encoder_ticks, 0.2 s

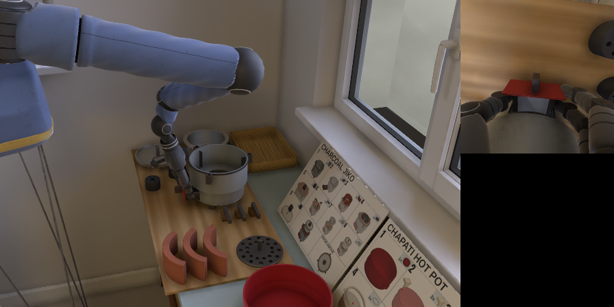R joints 76 18 -120 107 -64 -38 102, 609 -34 827, 26 -8 -96, 24 97 -1, 77, tips 0 -54 176, 15 52 178, -15 40 178. Torso joints 926. Camera -96 -1410 1847, 47 73 -50, 84 -54 1
2912,2254,682,3262,1314,1618,3214,77,0,-54,176,15,52,178,-15,40,178,926

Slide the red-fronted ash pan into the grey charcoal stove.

2913,2255,682,3257,1320,1619,3206,63,0,-25,172,15,28,175,-15,17,174,927
